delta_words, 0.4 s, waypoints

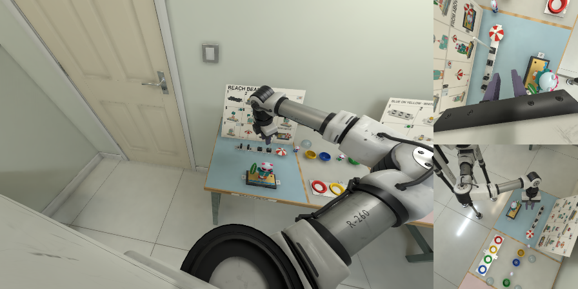R 221 457 459, 31 94 9, 30 0 -95, 25. Base. Head 19 47. Camera 1423, 0 73 68, 100 0 0

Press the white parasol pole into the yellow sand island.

R right 42 up 18 away 48 tipaway 1 ccw 16 open 3 B500500500
